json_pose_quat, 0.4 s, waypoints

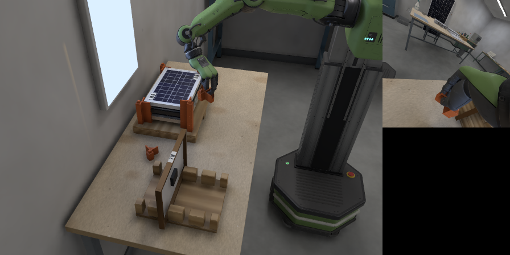R 410 -584 245, 2 7 -100, 58 81 6, 2, tips 15 37 124, 24 54 126, 6 54 125, -10 43 56. Base. Camera 1487 -357 972, -74 -21 -64, -26 96 0
{"arm": {"position": [0.410, -0.584, 0.245], "rotation": [0.003, -0.305, -0.952, -0.035], "gripper": 0.002, "thumb": [0.015, 0.037, 0.124], "index": [0.024, 0.054, 0.126], "middle": [0.006, 0.054, 0.125], "ring": [-0.010, 0.043, 0.056]}, "base": [0.000, 0.000, 0.000]}

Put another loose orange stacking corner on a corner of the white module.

{"arm": {"position": [0.412, -0.581, 0.246], "rotation": [0.003, -0.305, -0.952, -0.034], "gripper": 0.000, "thumb": [0.018, 0.057, 0.116], "index": [0.022, 0.043, 0.122], "middle": [0.005, 0.045, 0.120], "ring": [-0.010, 0.042, 0.057]}, "base": [0.005, 0.000, -0.052]}
